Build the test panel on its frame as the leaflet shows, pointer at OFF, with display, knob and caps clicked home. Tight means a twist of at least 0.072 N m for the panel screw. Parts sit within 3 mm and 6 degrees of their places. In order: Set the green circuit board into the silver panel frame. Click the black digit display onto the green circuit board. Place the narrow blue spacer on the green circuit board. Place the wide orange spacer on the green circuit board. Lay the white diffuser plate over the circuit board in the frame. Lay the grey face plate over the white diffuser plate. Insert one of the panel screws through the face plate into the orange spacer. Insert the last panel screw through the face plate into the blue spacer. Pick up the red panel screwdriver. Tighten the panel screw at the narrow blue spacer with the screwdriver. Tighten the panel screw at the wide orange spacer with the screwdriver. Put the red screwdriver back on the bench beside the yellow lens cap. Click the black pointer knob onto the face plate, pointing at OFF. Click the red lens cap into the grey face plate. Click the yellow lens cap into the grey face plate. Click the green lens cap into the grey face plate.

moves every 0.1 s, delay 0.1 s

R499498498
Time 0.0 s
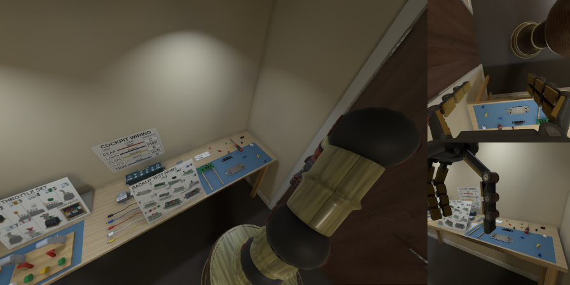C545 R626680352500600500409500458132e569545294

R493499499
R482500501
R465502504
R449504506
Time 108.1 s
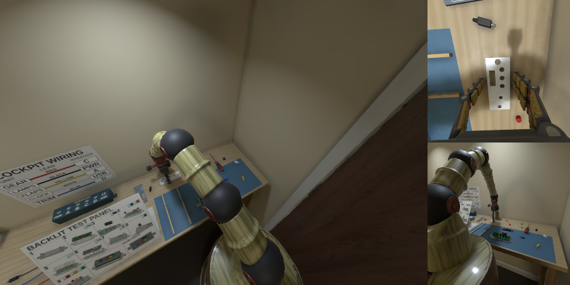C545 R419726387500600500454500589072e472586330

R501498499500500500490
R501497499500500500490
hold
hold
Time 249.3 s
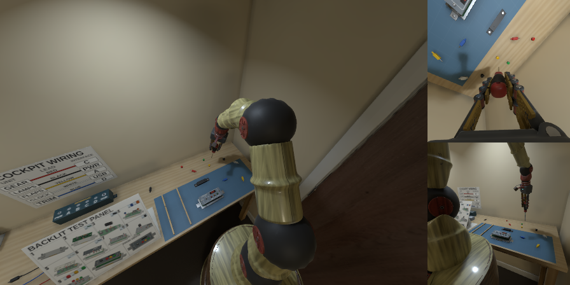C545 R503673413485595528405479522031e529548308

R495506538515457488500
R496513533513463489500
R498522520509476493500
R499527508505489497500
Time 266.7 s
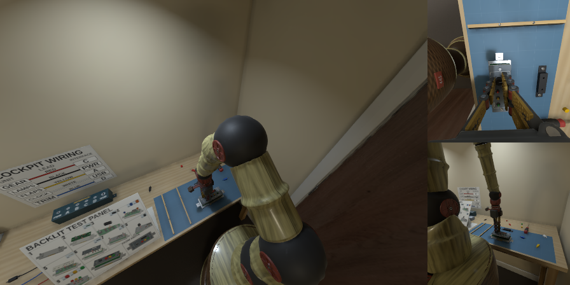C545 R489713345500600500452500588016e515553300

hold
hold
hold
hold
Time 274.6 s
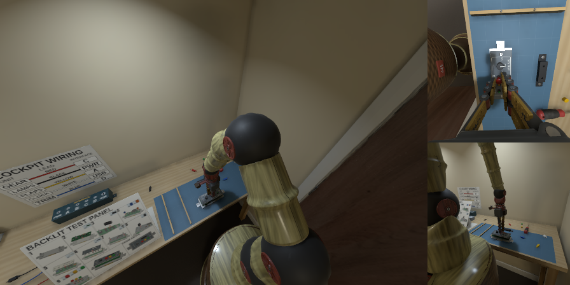C545 R498710349500600500452500588014e520551299

hold
hold
hold
hold
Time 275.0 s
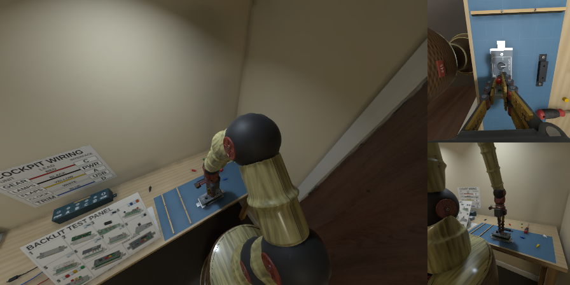C545 R498710349500600500452500588014e520551300

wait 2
R500499499
R500500499
R500503499
R501505499
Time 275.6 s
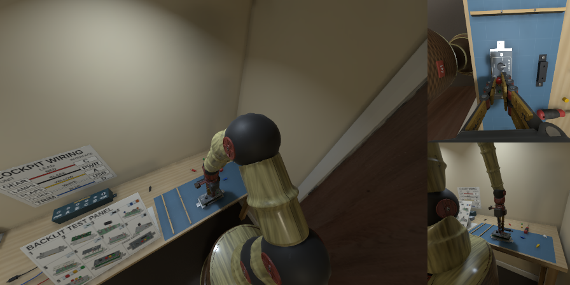C545 R498710349500600500452500588014e520551300

R501506499
R501505500
hold
hold
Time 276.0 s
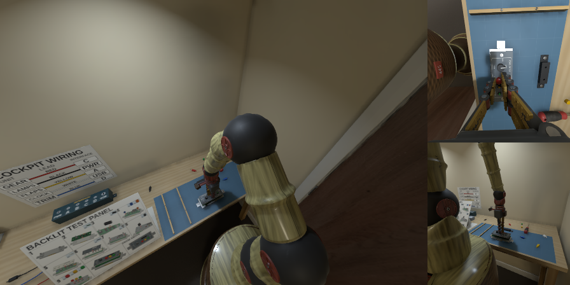C545 R498712349500600500452500588014e519552301

hold
R502501499
R502503499
R502505499
R502506499
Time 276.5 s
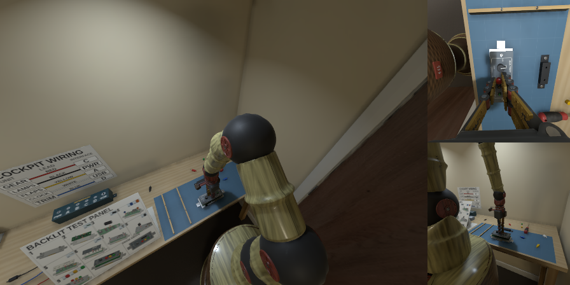C545 R498713349499600500452500588014e519553302

hold
R502505499
R502503499
R502501499
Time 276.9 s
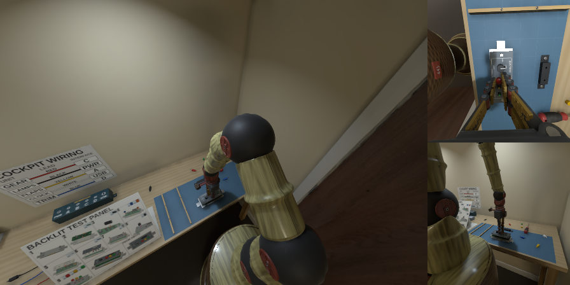C545 R497713349499600500452499588014e519553303

R502499499
R502497499
hold
hold
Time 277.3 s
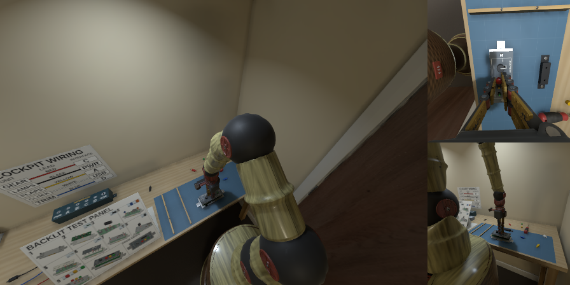C545 R498713349500600500452500588014e519553302

R502497499500500500510
R502497499500500500508
hold
hold
hold
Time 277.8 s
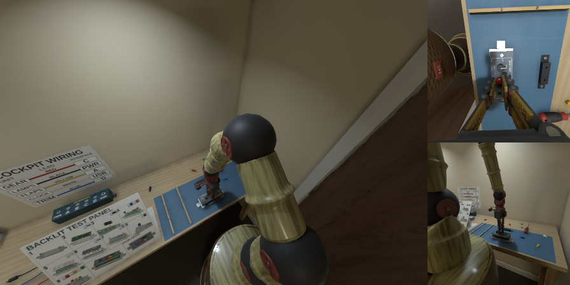C545 R498713348500600500452500587018e519553301

hold
R501497500
R501488501
R501479506500501500500
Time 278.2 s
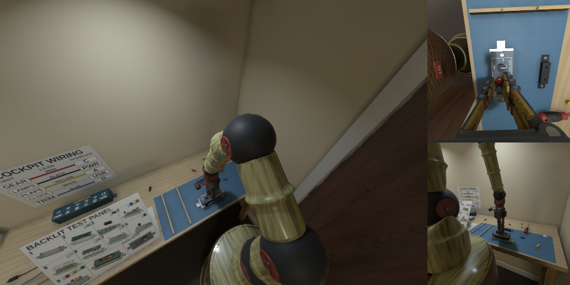C545 R498712349500600500452500588022e519552301

R499479525
R498487545500502500500
R496495561500502500500
R496499565500502500500
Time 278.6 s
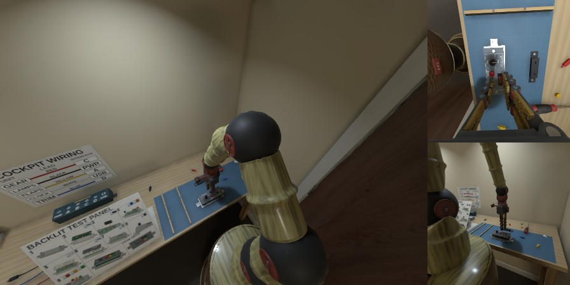C545 R497706358500600500453500588022e520551304

R497499564500502500500
R497498563501503500500
R497497563
R497498562501502500500
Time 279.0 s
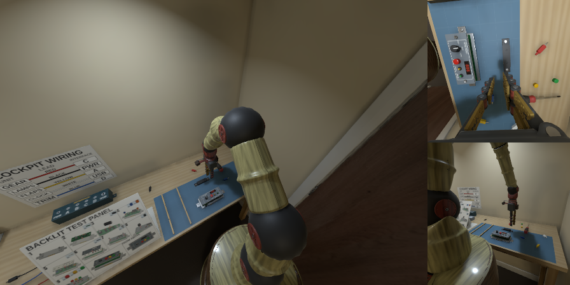C545 R496706383500600499456501590022e518558317

R497499562501502500500
R497501559501503500500
R498509545
R499516529
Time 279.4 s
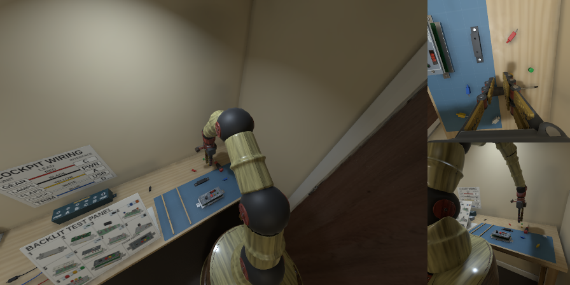C545 R494706408500600499459501591022e517568332

R499519512
R499515503
R500509498
hold
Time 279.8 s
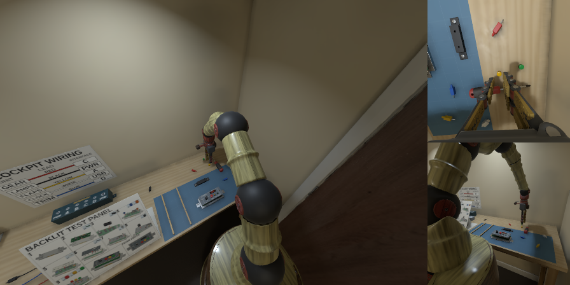C545 R494713415500600499459501591022e516575338

hold
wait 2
R500498499
R499498499
hold
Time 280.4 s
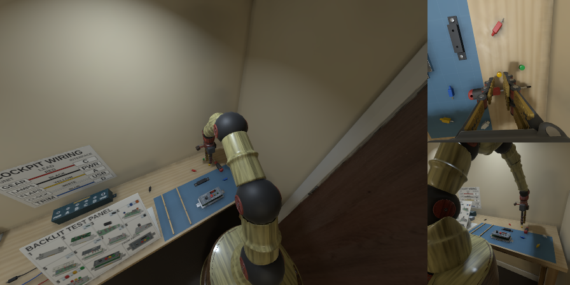C545 R494714416500600500459500591022e516576339

hold
hold
R500498499500500500506
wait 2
R501499499
hold
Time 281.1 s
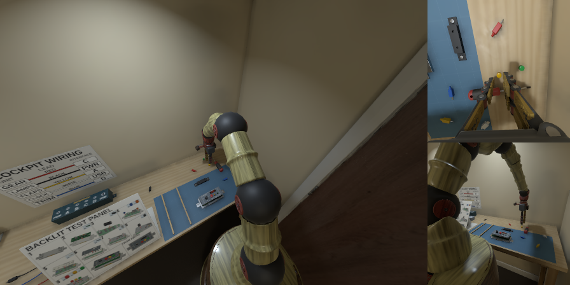C545 R494714416500600500459500591025e515576339

hold
R500499499
R500506499
R500513499
R500519499
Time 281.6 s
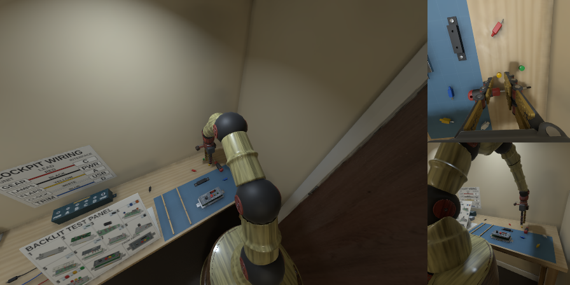C545 R493715416500600500459500591028e515577339

R500518500
R500516499
R501513498
R501509499
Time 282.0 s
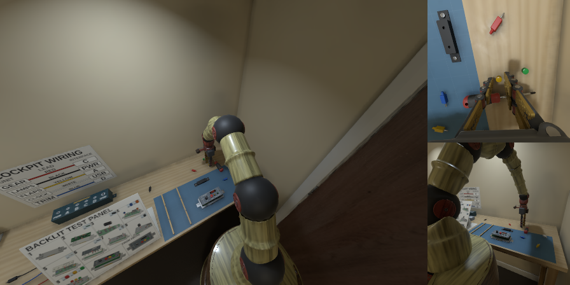C545 R493723416500600499459501591028e514581342

R501507498
hold
hold
R500499499500500500490
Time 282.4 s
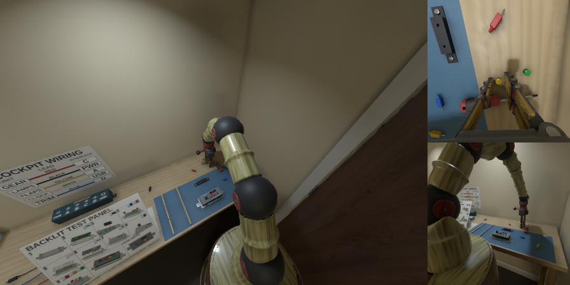C545 R493725416500600500459500591027e514583343

R500497499500500500490
R500496499500500500490
hold
hold
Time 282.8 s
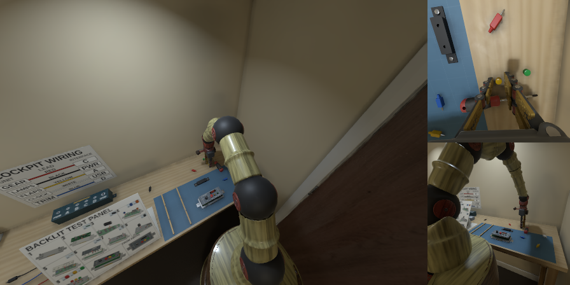C545 R493725416500600500459500591028e514583343

R501498498500500500482
hold
hold
hold
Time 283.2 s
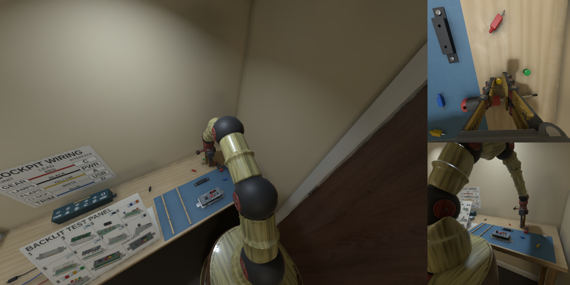C545 R493725416500600500459500591017e514582343

hold
hold
hold
R501486499
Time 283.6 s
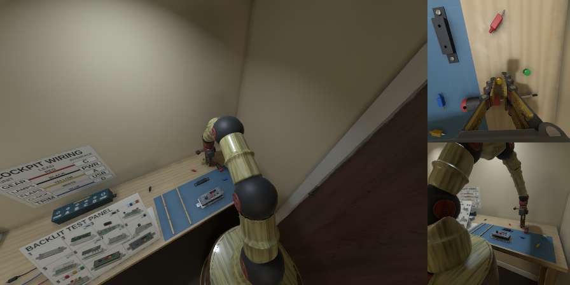C545 R493725416500600500459500591014e514582343

R501472499
R501457498
R501454491
R504462472500501500500
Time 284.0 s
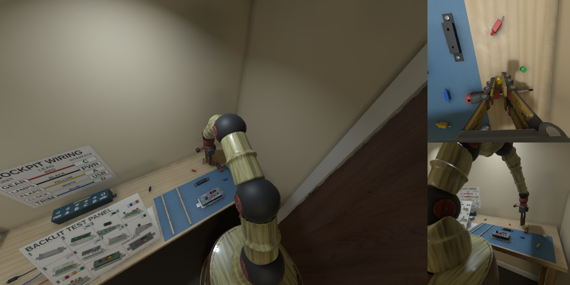C545 R494716415500600500459500591013e515577339

R507477451
R510490435499501500500
R511495431499501500500
R511498430
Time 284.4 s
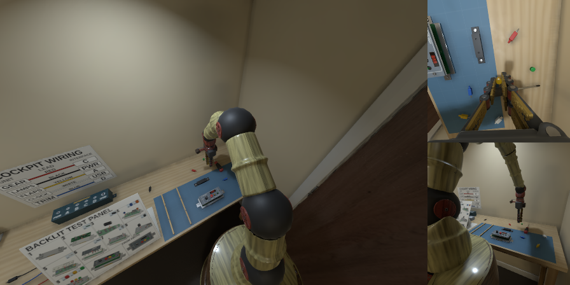C545 R496706399500600501460499592013e518563325

R511499431499501500500
R511499431
R511499432498501500500
R510501439498502500500
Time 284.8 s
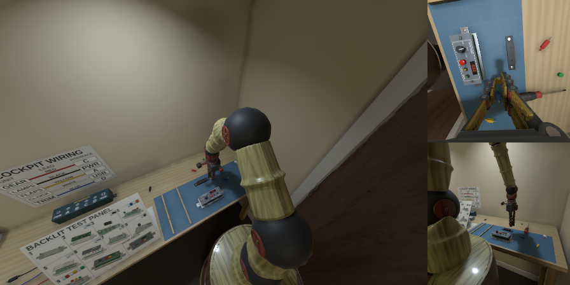C545 R499705372500600502461498592013e521554309

R508503450
R506508468
R503511486
R502509497
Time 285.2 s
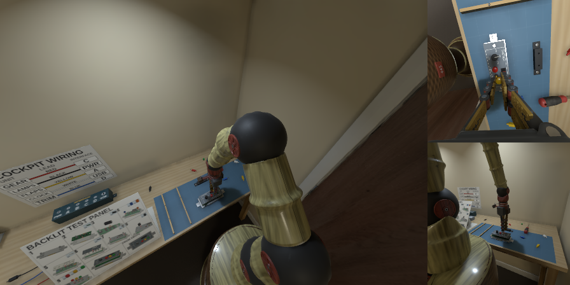C545 R502707353500600501463499593013e522550300

hold
R501498499
hold
hold
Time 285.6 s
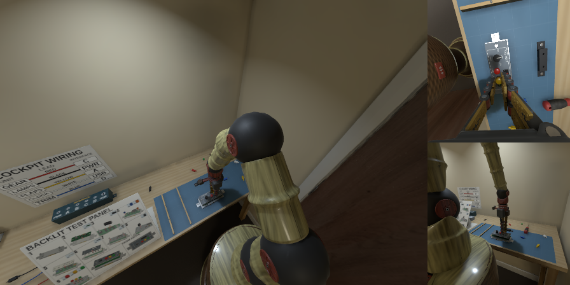C545 R502710351500600500463500593013e522551301

hold
hold
R501500501
hold
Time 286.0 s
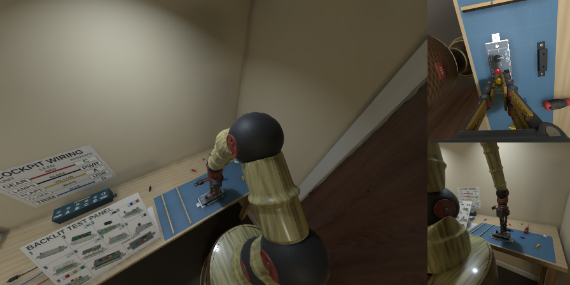C545 R502710351500600500463500593013e522551301

R502499500
hold
hold
hold
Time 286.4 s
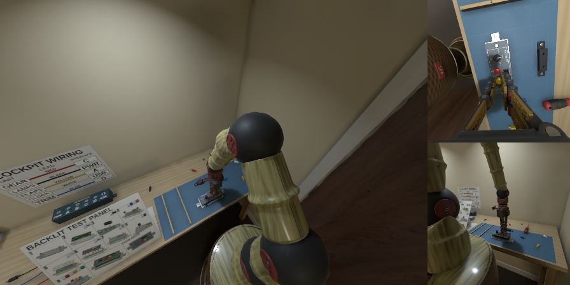C545 R502710352500600500463500593013e522551301

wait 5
R501499499
R500500498
R500503498
R501505499
R501506500
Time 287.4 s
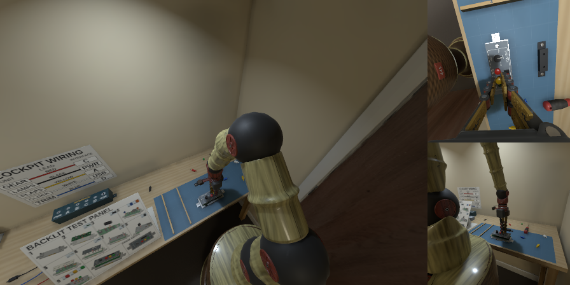C545 R502711351500600500463500593013e522552302

R501504500
R501502499
R501500499
hold
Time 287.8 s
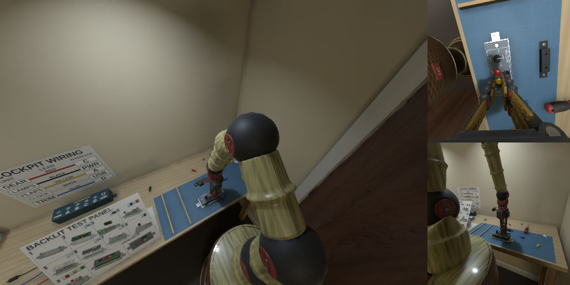C545 R502713351500600500463500593013e521553303

hold
R501501499
R501503499
R501505499
R501506499
